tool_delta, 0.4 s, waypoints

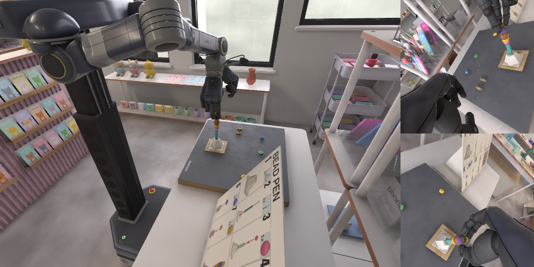R 49 386 679, 4 98 18, -20 18 -96, 18, tips 14 31 124, 24 63 125, 7 63 125, -10 41 61, -22 40 56. L 106 411 884, 0 100 0, -62 0 79, 18, tips 17 -24 106, 17 -70 108, 6 -43 74, -10 -40 66, -22 -39 60. Base. Camera 577, -2 58 82, 100 4 0

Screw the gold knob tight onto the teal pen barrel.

R500501499502483414501t500500500i500500500m500500500r500500503l500500502 L500500500500500500501t500500500i500500500m500500499r500500499l500500500 B500500500
